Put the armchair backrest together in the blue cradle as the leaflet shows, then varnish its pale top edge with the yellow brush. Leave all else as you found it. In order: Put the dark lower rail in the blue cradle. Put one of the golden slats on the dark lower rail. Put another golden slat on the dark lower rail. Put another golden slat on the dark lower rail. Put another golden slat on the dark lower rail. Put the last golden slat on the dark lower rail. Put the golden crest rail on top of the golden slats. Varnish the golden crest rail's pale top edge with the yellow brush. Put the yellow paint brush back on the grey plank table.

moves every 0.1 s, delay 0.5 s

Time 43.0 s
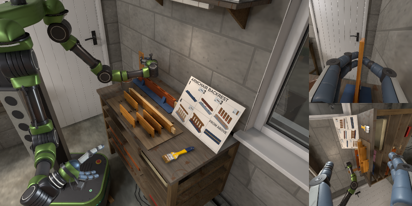C536 R440669384565535568471593479126t500425646i512574647m488574647e367677422 L475665636437499578578500563003t500510644i512490647m488490647e411662565

hold
L498501500
hold
hold
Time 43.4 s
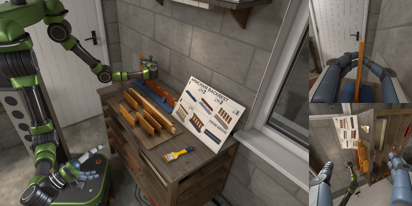C536 R440669384565535568471593479126t500425646i512574647m488574647e367677422 L475669636437499578578500563003t500510644i512490647m488490647e412662565

Lt500485493i500514493m500516492
Lt500495498i500505498m500506498
Lt500501500i500499500m500499500
Lt500502500i500498500m500498500
L499501501t500503500i500497500m500497500
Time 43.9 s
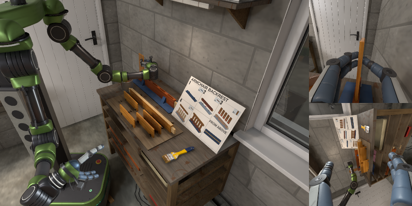C536 R440669384565535568471593479126t500425646i512574647m488574647e367677422 L475670636437499578578500563004t500511645i512490647m488490647e412662565

Lt500504500i500496500m500496500
Lt500506500i500495499m500494499
Lt500503501i500496500m500496500
Lt500502501m500498500
hold
L500499499t500502500i500498500m500498500
L506499491
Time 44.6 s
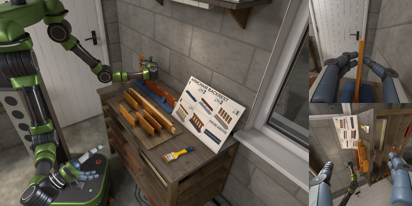C536 R440669384565535568471593479126t500425646i512574647m488574647e367677422 L475670636437499578578500563012t500515645i512486647m488486647e412662565

L512500481499500499500
L510501471494501496500
L502502466489501492500
L492502465485501489500
L485502467483501487500
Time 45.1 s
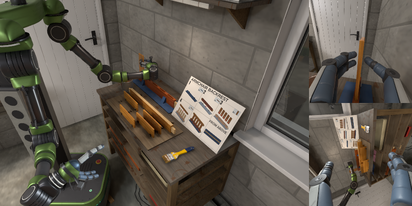C536 R440669384565535568471593479126t500425646i512574647m488574647e367677422 L475670636437499578578500563018t500518646i512483647m488483647e412662565

L482502469482501486500
L481503469482501486500
L482503469482501486500
L482504469482502486500
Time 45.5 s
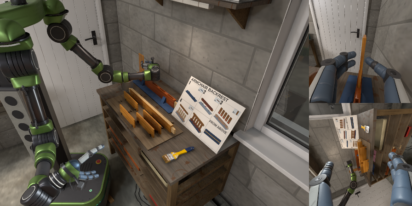C536 R440669384565535568471593479126t500425646i512574647m488574647e367677423 L478671628438506578578500562021t500520645i512481647m488481647e413661562

L481504470482502486500
L481503470482501486500
L481503470482501486500
L481503470482501486500
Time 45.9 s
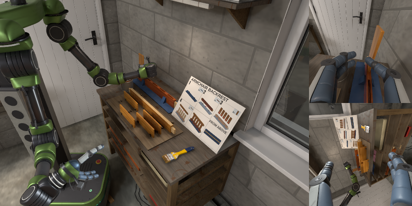C536 R440669384565535568471593479126t500425646i512574647m488574647e367677422 L473672616442532575579500561021t500520645i512481647m488481647e406667557

L481504471482501486500
L481504471482501486500
L481504471482501486500
L481504471482501487500
